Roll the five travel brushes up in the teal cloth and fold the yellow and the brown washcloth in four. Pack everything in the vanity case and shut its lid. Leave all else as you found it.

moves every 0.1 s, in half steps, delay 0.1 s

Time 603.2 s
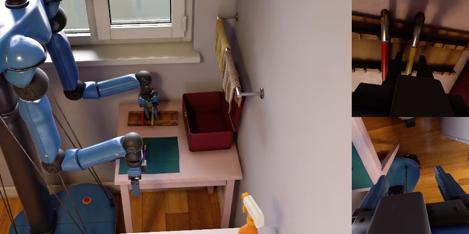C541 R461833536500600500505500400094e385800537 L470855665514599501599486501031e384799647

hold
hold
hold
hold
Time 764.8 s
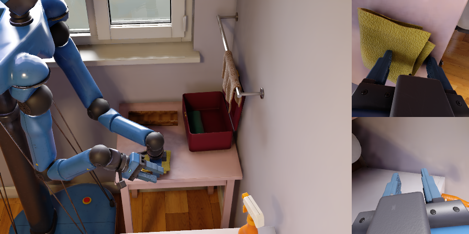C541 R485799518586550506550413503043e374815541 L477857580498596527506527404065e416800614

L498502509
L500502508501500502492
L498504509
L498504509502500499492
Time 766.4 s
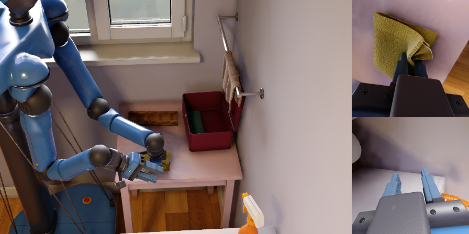C541 R485799518586550506550413503043e374815541 L477857585498593536506536407015e416800614

L500504500500500500493
L500504500500500500493
L500504500500500500494
hold
hold
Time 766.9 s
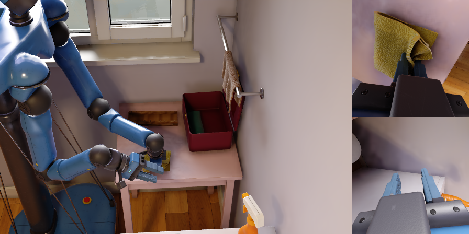C541 R485799518586550506550413503043e374815541 L477857585498593536506537407013e416800613

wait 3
L500500500496500499500
L500496500494500500500
L501490502491500498500
L501484502489502497500
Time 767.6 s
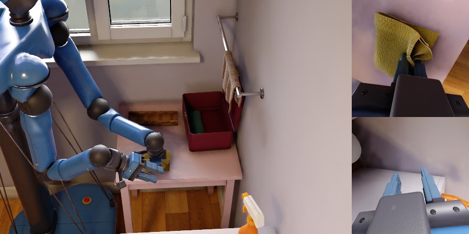C541 R485799518586550506550413503043e374815541 L477856585498594534506535406013e415801614

L501480502488502495500
L501478502488502495500
L499480504488500495500
L500480506491500496500
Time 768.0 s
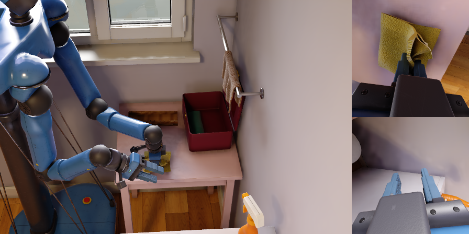C541 R485799518586550506550413503043e374815541 L477852586501596526506526404012e413804618

L498486507493500498500
L499490504495500497500
hold
hold
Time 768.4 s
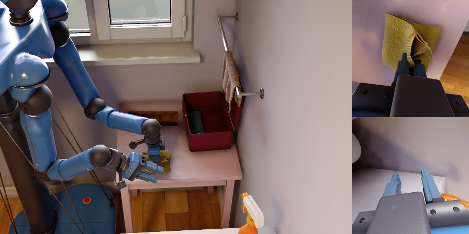C541 R485799518586550506550413503043e374815541 L477849587504598521506521402012e411805620

hold
L500500500498500501500
hold
L501506498498500499500
L501514496496500499500
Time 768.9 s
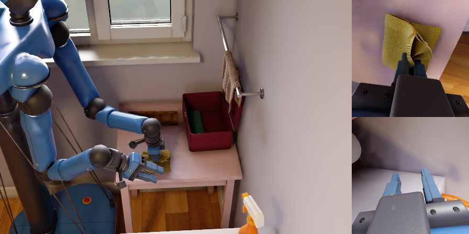C541 R485799518586550506550413503043e374815541 L477849587504598520506520402012e411805621

L500522492492500500500
L501524489487500499506
L500516492487500499500
L500504492491500498510
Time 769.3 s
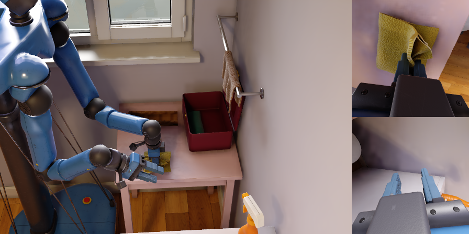C541 R485799518586550506550413503043e374815541 L477853586504599515506515401012e410806622

L500500492494500500506
L500500492494502500515
L500498494494500500500
L500498494494500500514
